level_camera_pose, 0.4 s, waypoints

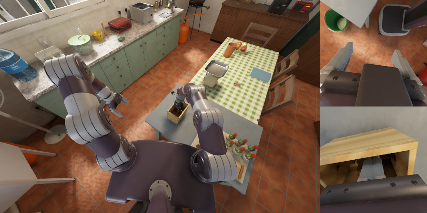R 167 855 525, 0 100 0, 62 0 79, 3. L -253 643 378, 39 92 -9, -24 0 -97, 94. Base. Camera 950, 0 85 53, 100 0 0
R542714381500600500562500579003 L437661344539592491476500403094 B500500500

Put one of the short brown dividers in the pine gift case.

R542715381500600500562500579000
